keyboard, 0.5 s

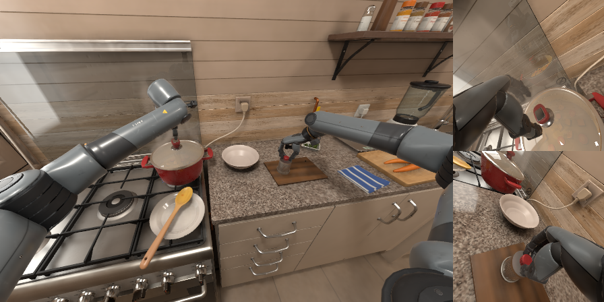R 286 425 581, 1 100 0, -75 1 66, 16, tips 16 29 123, 25 63 124, 6 59 124, -13 41 58. L -228 293 586, -6 99 11, 44 12 -89, 62, tips 17 -7 124, 27 -86 125, 6 -86 125, -16 -86 121. Base. Head -15 34. Camera 520, 0 56 83, 100 0 0

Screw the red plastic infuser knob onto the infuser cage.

R> a1 s2 e40 x15 ring 0 1 -1
